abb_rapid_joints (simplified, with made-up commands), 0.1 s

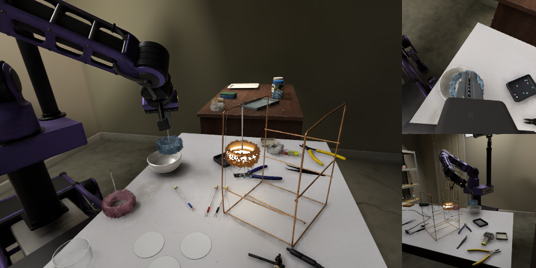R joints 24 59 64 101 -10 58 -98, 380 288 161, -48 50 -72, 72 70 0, 1. Torso joints 79. Camera 835 -99 365, -60 71 -38, 78 62 -7
MoveAbsJ [24.1,58.6,64.3,101.2,-9.8,58.2,-98.3], v10, fine, tool0;
g_MoveTo 0.9;
Set_torso [79.5];

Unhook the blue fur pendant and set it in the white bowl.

MoveAbsJ [21.6,60.9,63.8,100.2,-13.1,63.2,-103.3], v200, fine, tool0;
g_MoveTo 0.0;
